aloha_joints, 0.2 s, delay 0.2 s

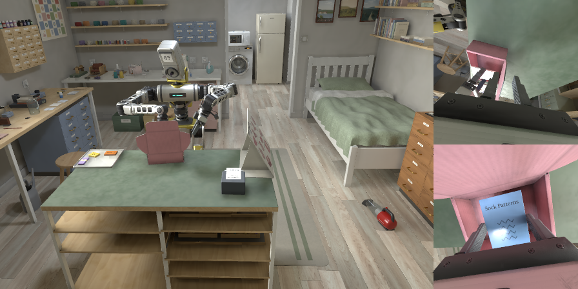R joints 87 24 -85 94 -105 88 -116, 497 -58 919, 24 2 -97, 9 -100 0, 85. L joints 108 32 -105 64 -49 76 -57, 566 133 1021, 2 -50 -87, 99 10 -3, 30. Torso joints 360. Base. Camera 2218 257 1704, -91 0 -42, 2 100 -3
[1.879, 0.558, -1.835, 1.113, -0.850, 1.324, -0.989, 0.27, 1.520, 0.418, -1.479, 1.643, -1.836, 1.543, -2.018, 0.77, 0.360, 0.000, 0.000, 0.000]

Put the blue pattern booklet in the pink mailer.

[1.878, 0.559, -1.835, 1.113, -0.850, 1.324, -0.990, 0.27, 1.520, 0.313, -1.487, 1.582, -1.849, 1.540, -1.975, 0.74, 0.360, 0.000, 0.000, 0.000]
